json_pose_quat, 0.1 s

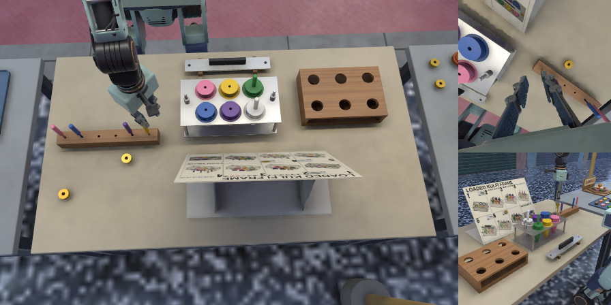R 463 16 161, 0 1 -100, 77 -64 0, 31. Base. Camera 866 207 1022, -32 2 -95, 5 100 1
{"arm": {"position": [0.463, 0.016, 0.161], "rotation": [0.003, -0.906, -0.423, -0.002], "gripper": 0.031}, "base": [0.000, 0.000, 0.000]}

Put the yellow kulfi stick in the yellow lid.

{"arm": {"position": [0.466, -0.007, 0.156], "rotation": [0.000, -0.904, -0.427, 0.001]}}
